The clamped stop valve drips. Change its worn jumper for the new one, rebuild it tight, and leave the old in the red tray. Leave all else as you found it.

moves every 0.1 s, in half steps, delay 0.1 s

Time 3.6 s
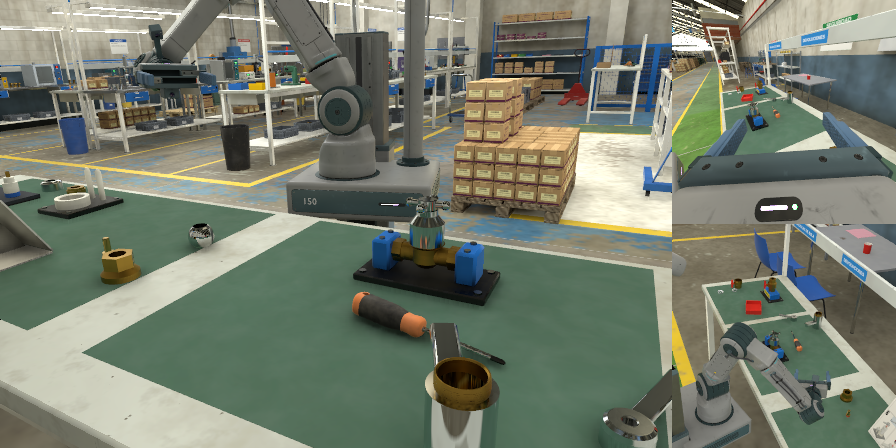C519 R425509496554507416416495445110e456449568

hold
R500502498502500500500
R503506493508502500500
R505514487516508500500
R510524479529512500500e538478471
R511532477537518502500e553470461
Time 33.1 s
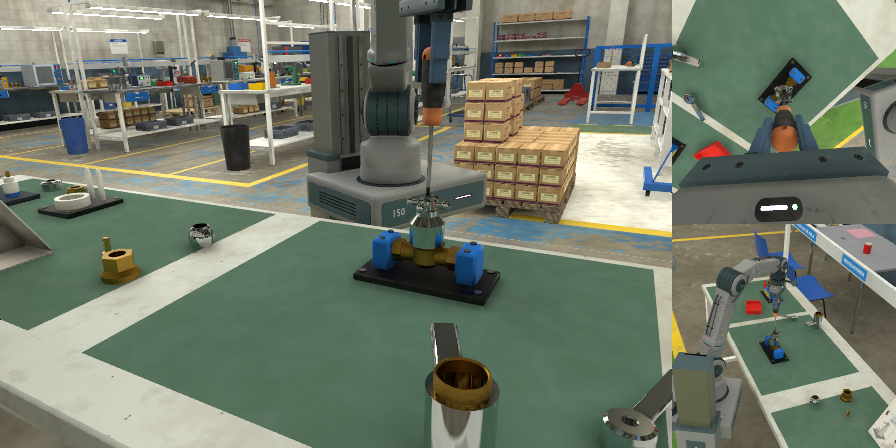C519 R530510421498600499452500588031e524441508

R501504498500386500500
R501504498500386500500
R500504500500394498500
R500504500500430498500
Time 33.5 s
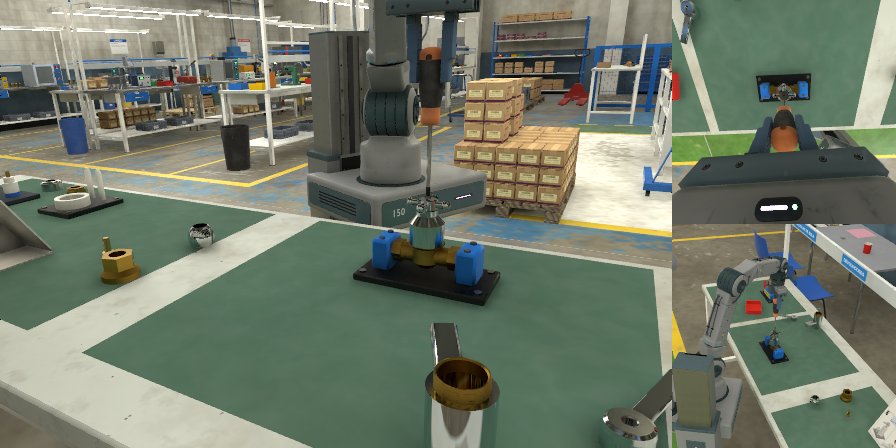C519 R530510420499600498404500528031e522441508

hold
R500504500500494500500
hold
R500502500500500500500
R500494500500506500500
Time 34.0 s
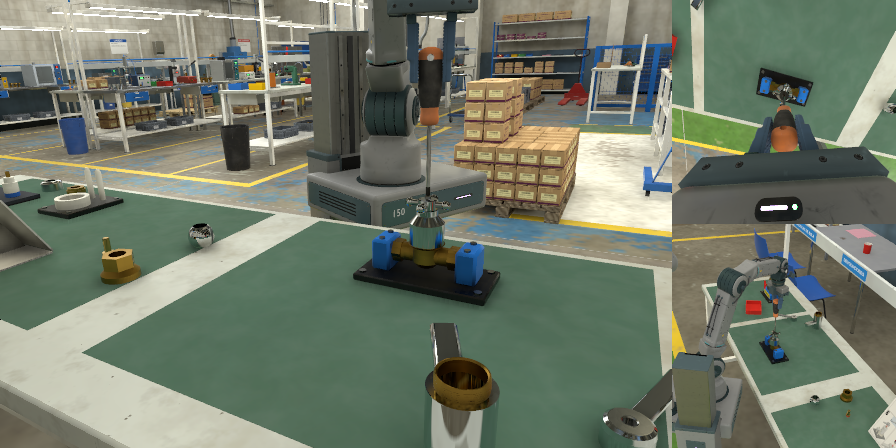C519 R530510420500600498401500516031e522441508

R500486498500520500500
R500486500500554500500
R500494500500588500500e500500498
R500500500500606500500
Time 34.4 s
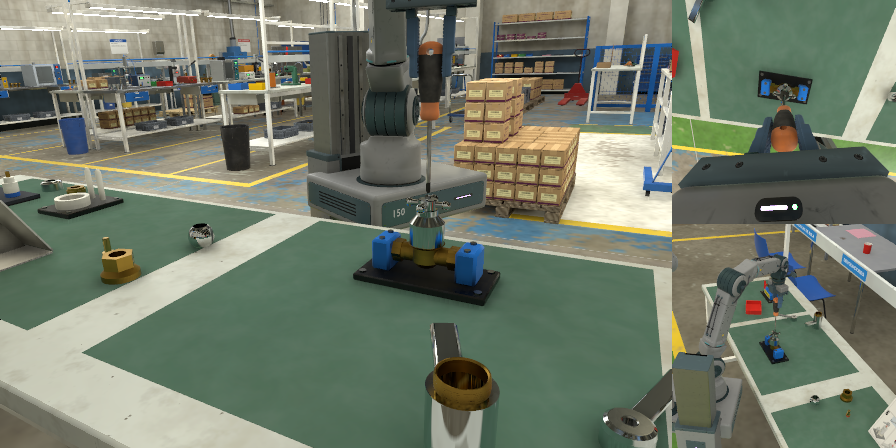C519 R530508420499600498409500542031e523441509

R498500500500610500500
R500500502500610500500
R502498501500610500500
R500500500502610500500
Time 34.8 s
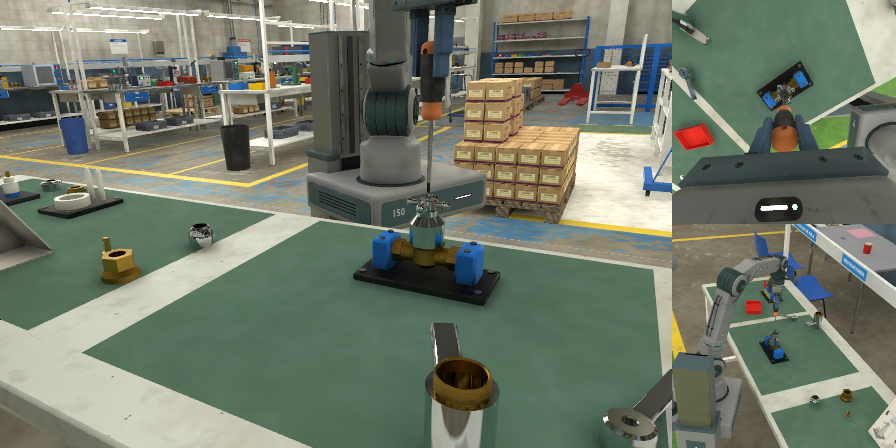C519 R530509421498600499465500594031e524441508

R500500500502610500500
R500500500500610500500
R502498501500610500500
R500498502500610500500
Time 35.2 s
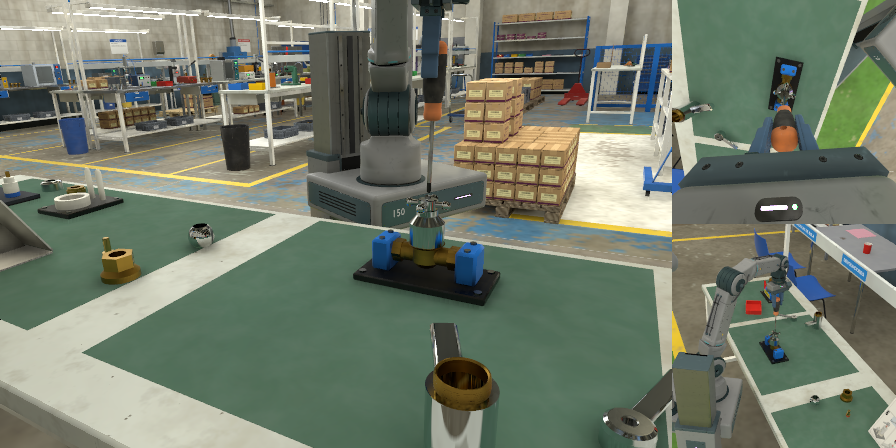C519 R530509421498600501541500591031e526442507

R500500500500610500500
R500500500500610500500
R502500501500610500500
R502500501500610500500
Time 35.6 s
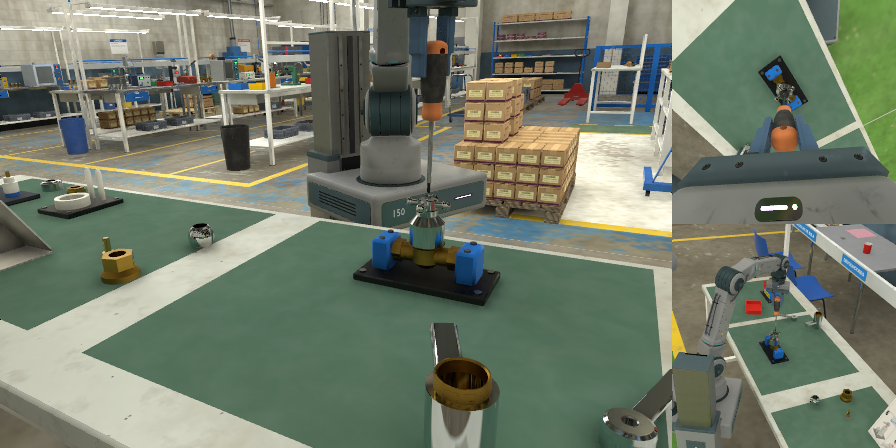C519 R530508421499600502594500535031e527442507

R502500500500610500500
R500500500500610500500
R500500500500610500500
R500498500500610500500
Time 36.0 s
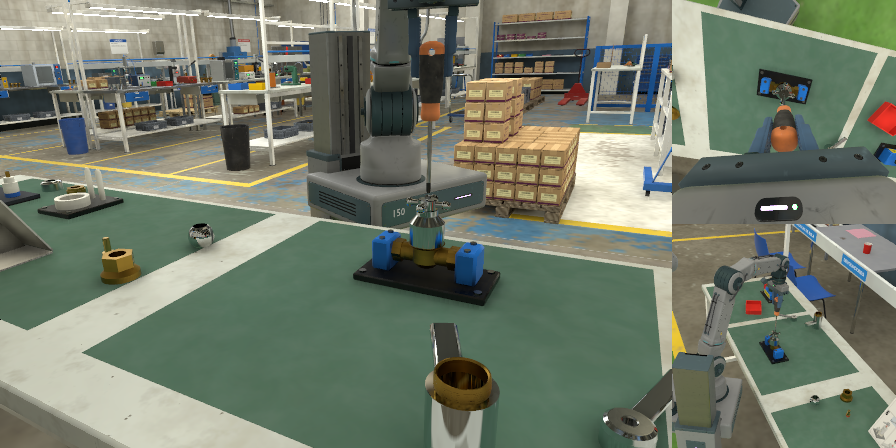C519 R531509421500600502595500468031e529442507

R502498500500610500500
R502500500500610500500
R500500500500610500500
R500500500500610500500e499498506
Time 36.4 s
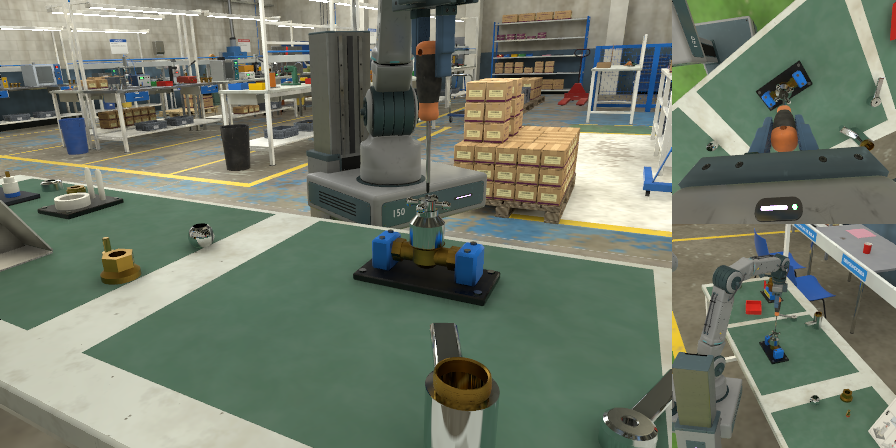C519 R531509421502600501544500410031e530441507

R500500500500602500500
R500508500500566500500
R500516500498520500500
R500514500498460500500
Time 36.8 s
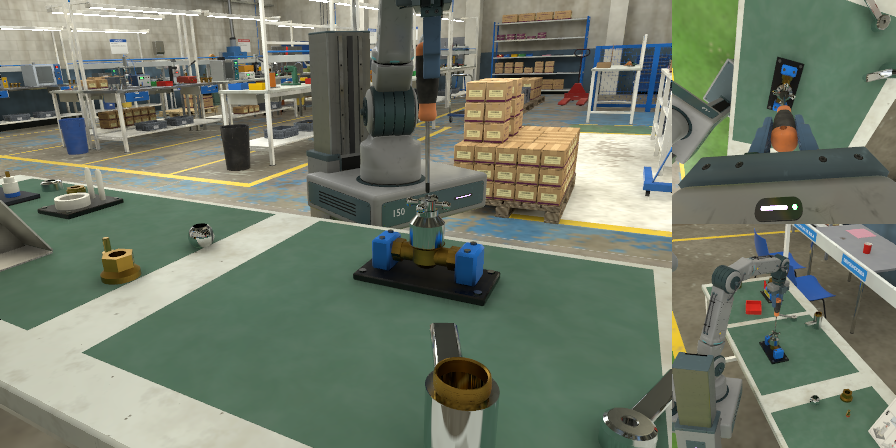C519 R531510421502600500478500402031e531441508

R500504500500414500500
R500504500500392500500
R500504498500388500500
R498504500500386500500
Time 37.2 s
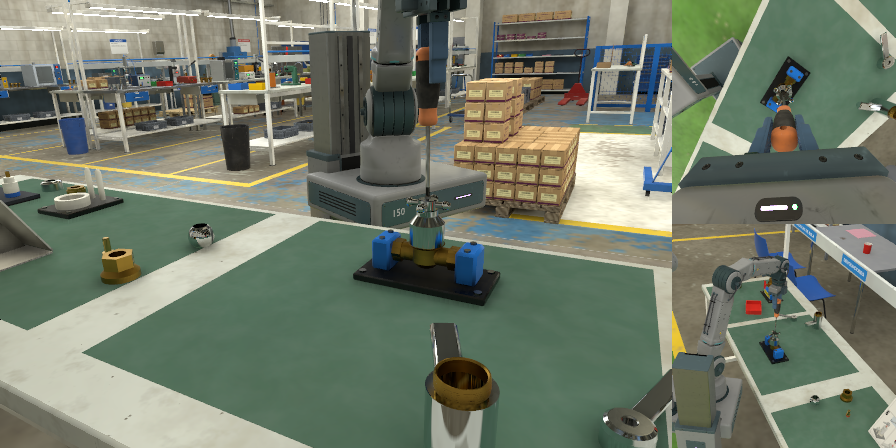C519 R531510421502600501535500406031e530441507

R498504499500386500500
R498504499500386500500
R500504498498386500500
R500504498498386500500
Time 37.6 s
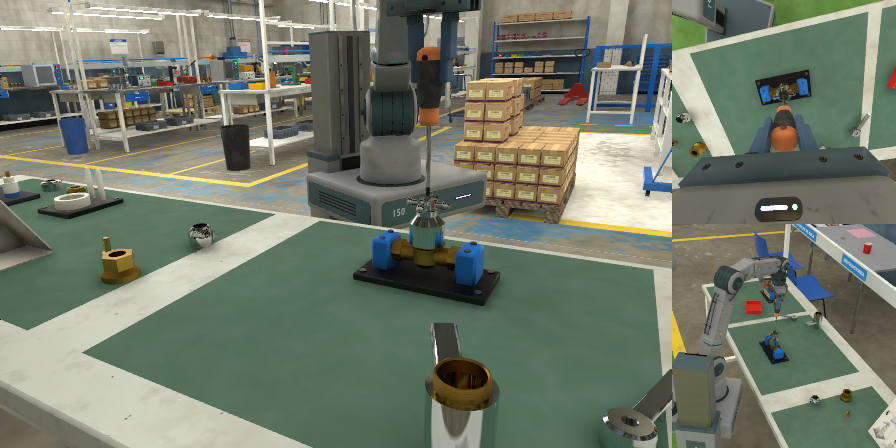C519 R530510421501600503591500459031e528442507

R500504498498386500500
R497504497498386500500
R497504497498386499500
R499504496498386499500
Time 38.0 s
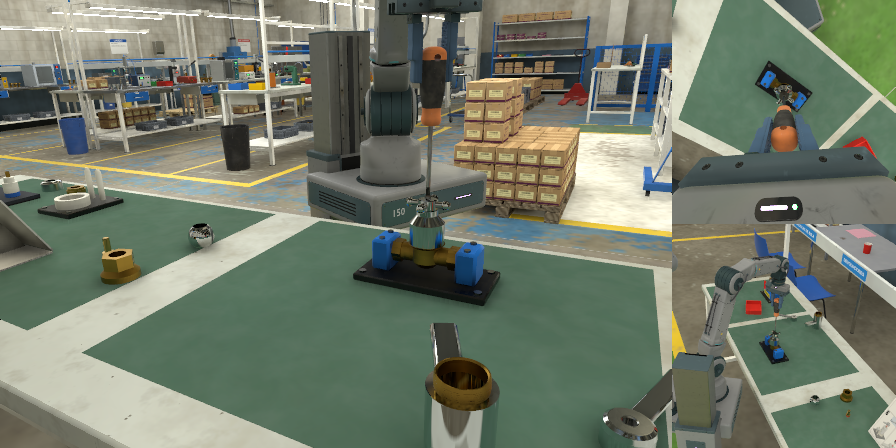C519 R530510421499600503596500528031e527442506

R499504496498386500500
R501504498498386500500
R500504498498386499500
R500504498498386499500e485500506
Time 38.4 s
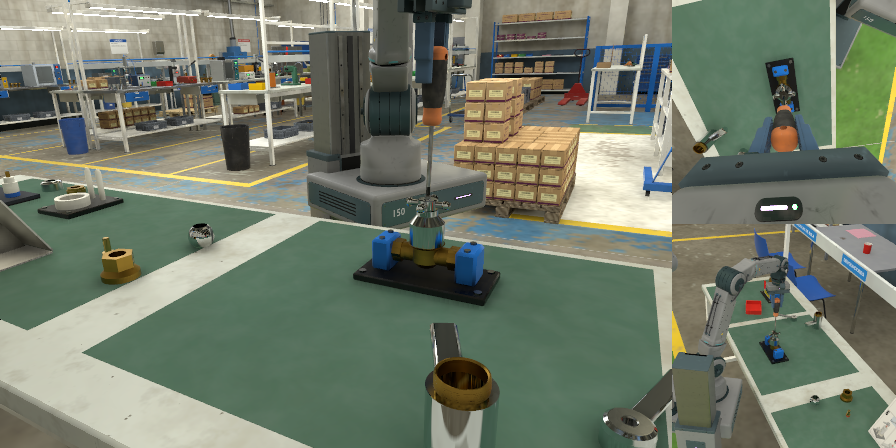C519 R530510421497600501538500592031e526442507

R499504496500386498500
R501504496500386498500
R501504498500386498500
R501504498498386500500
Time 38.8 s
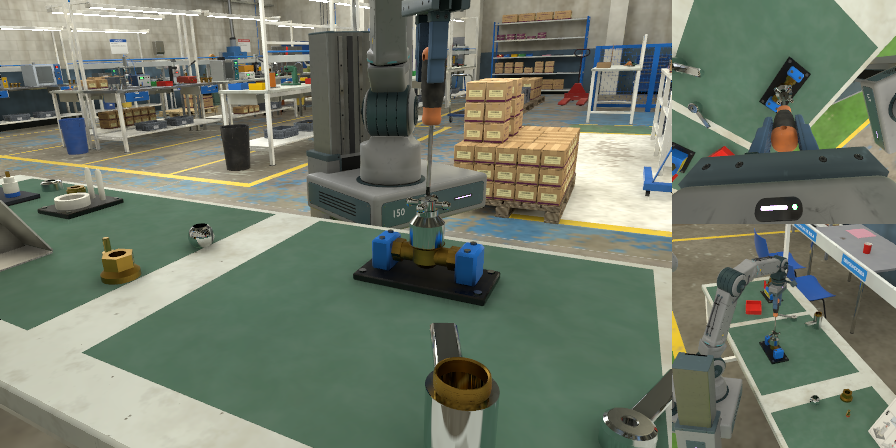C519 R530510421498600500461499592031e523442508

R501504498498386499500
R500504498500386498500
R500504498500394498500
R500504500500430500500
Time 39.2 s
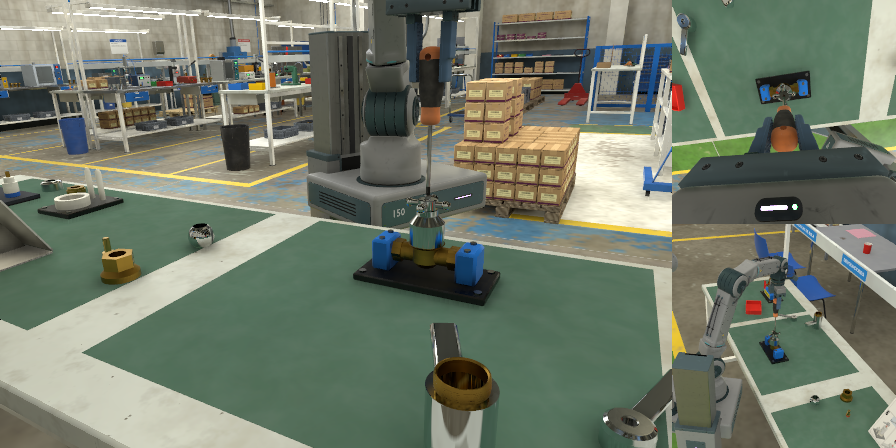C519 R530510420499600498411500545031e522442508

hold
hold
R500504500500498500500
hold
R500502500500500500500
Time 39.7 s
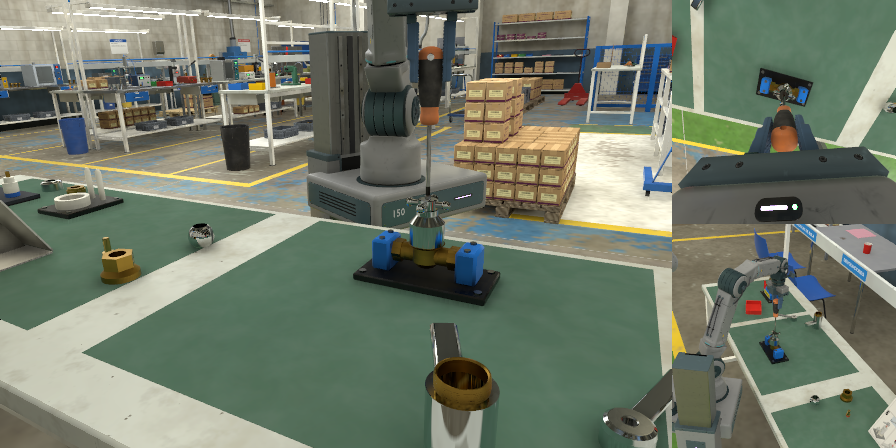C519 R530510420499600498401500516031e522442508

R500494500500506500500
R500486500500520500500
R500486500500554500500
R500494500500588500500
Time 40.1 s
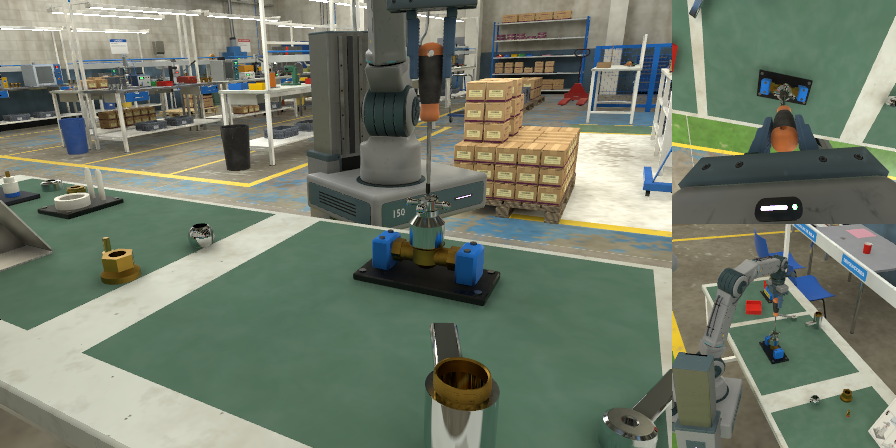C519 R530508421499600498406500534031e522441509

R500500500500606500500
R500500500500610500500
R500498502500610500500
R500500500500610500500
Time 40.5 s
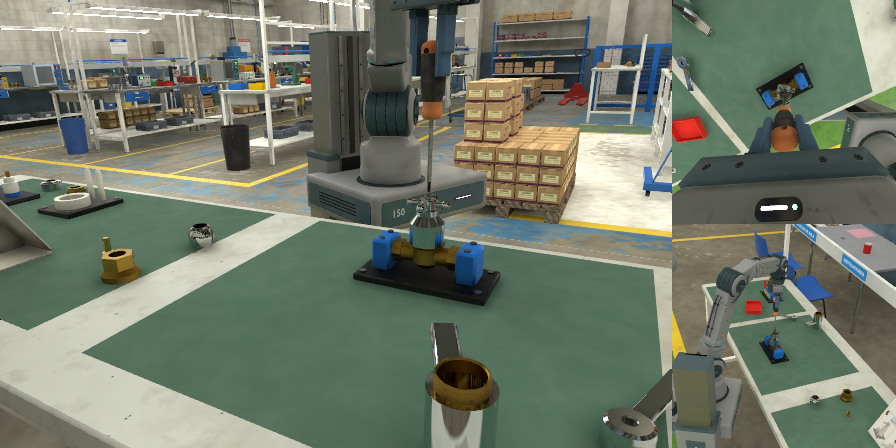C519 R530508421498600499456500590031e524441508

R500500500500610500500
R500500500500610500500
R500500502500610500500
R500500502502610500500
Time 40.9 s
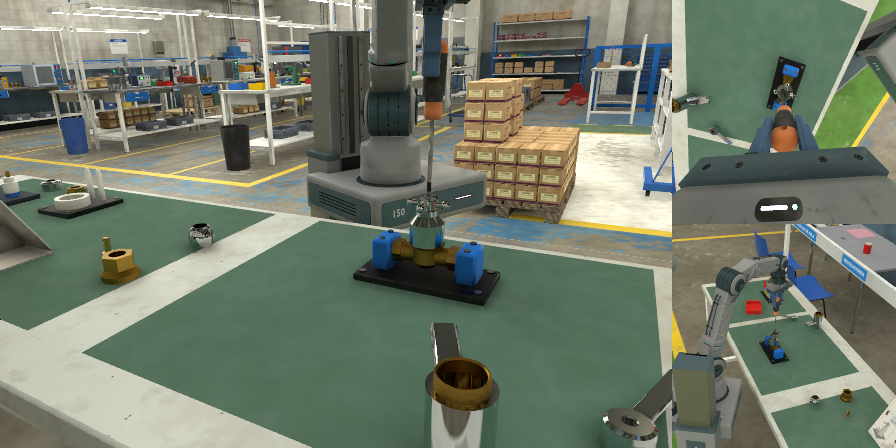C519 R530508421498600500532500595031e526442508

R500500502502610500500
R500500500500610500500
R502498500498610500500
R502498500500608500500e500500500
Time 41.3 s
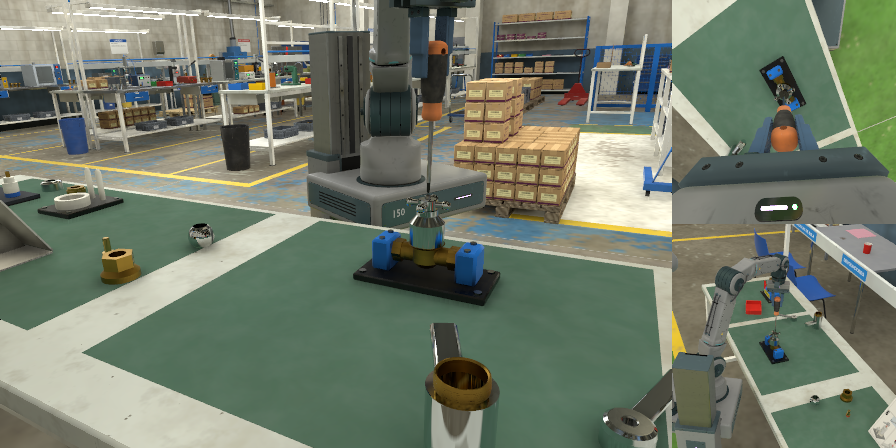C519 R530508421499600502590500544031e527442507

R500500500500610500500
R500500500500610500500
R502498501500610500500
R502498501500610500500
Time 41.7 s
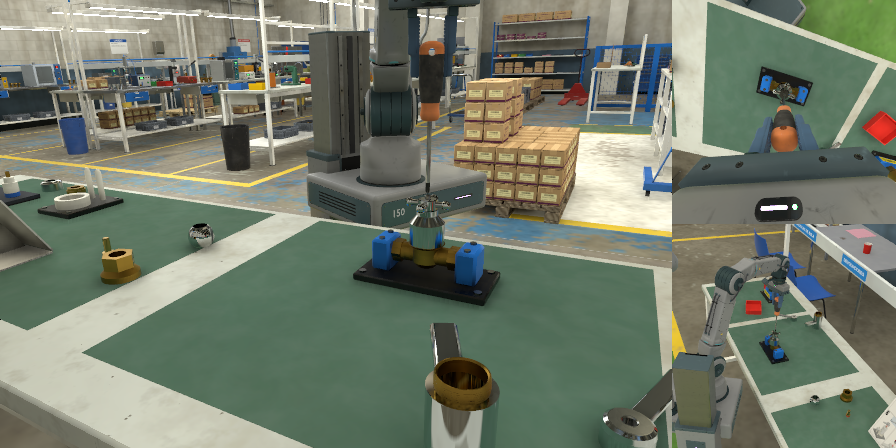C519 R531508421501600502595500468031e528442507

R500500498500610500500
R500500498500610500500
R502500500500610500500
R500500500498610500500
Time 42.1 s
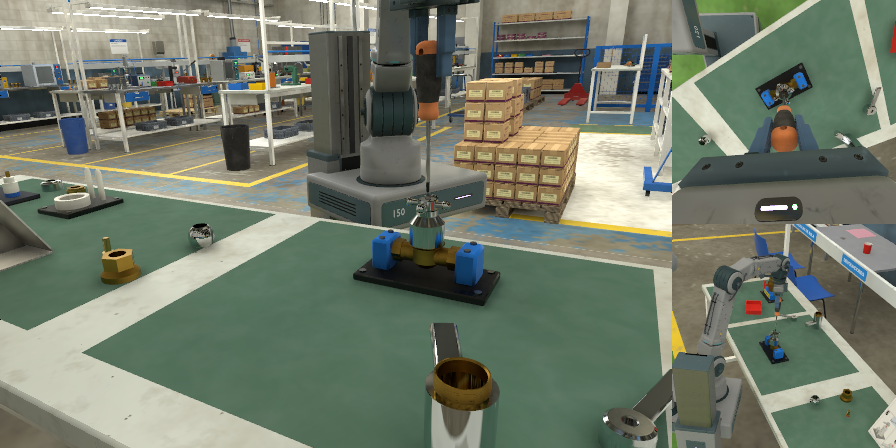C519 R531508421502600502553500415031e529442507

R500500500498610500500
R500500500500602500500
R500508500500566500500
R500516500500520500500
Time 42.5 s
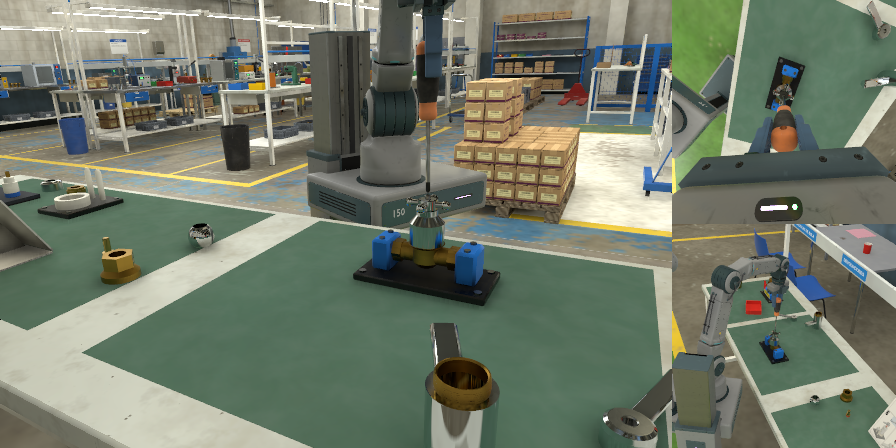C519 R531509421502600499479500402031e531441508

R500512502500460500500
R500506500500416500500
R500504500500392500500
R498504500500386500500
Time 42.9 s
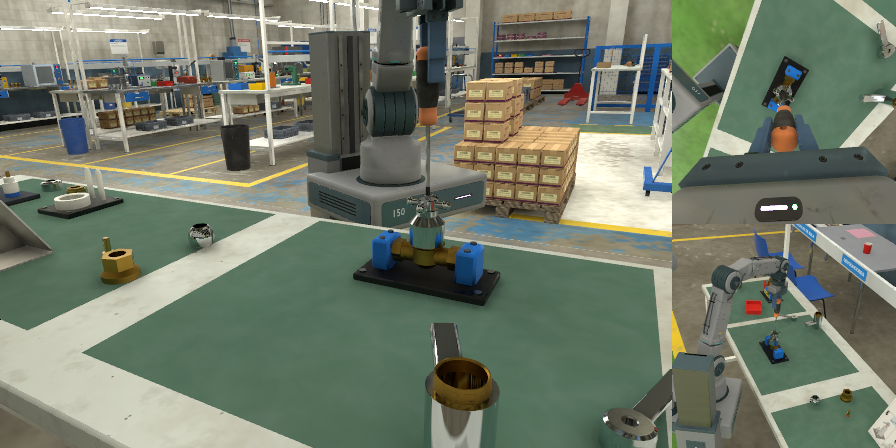C519 R531510421502600500525500403031e530441508

R500504500500386500500
R500504498500388500500e487502495
R500504498500386500500
R498504499500386500500
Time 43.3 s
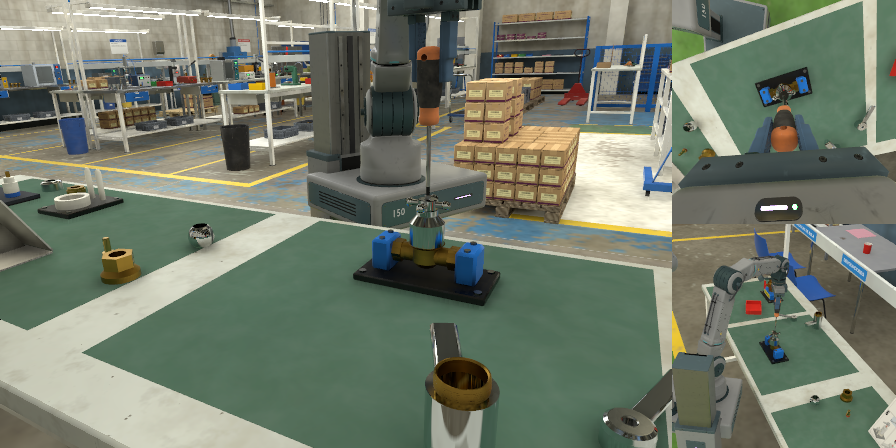C519 R531510421501600502581500442031e529442507

R498504499498386500500
R500504498498386500500
R498504499498386500500
R497504497498386499500
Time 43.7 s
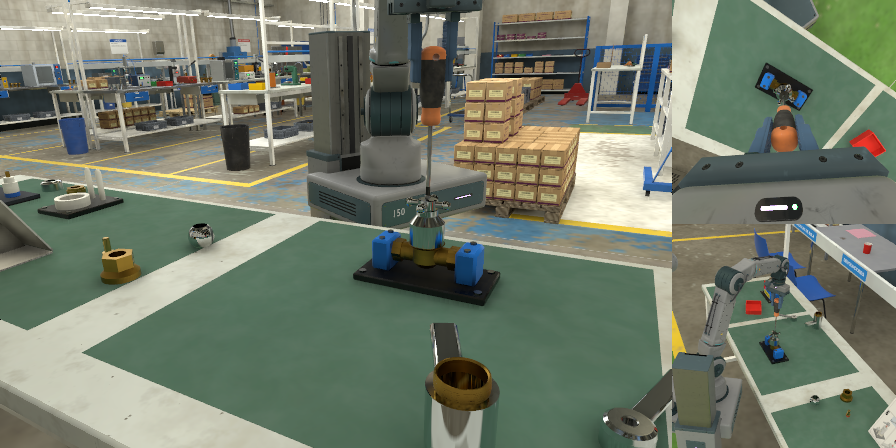C519 R530510421499600503596500528031e527442506

R499504496498386499500
R499504496498386500500
R500504498498386500500
R500504498498386499500
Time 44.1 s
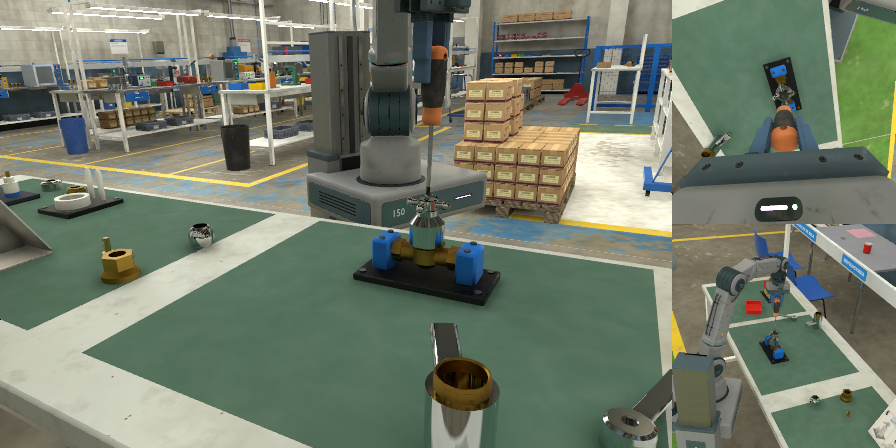C519 R530510421498600502547500588031e526442507

R500504498498386499500
R501504498500386500500
R501504498500386500500
R500504498500386498500
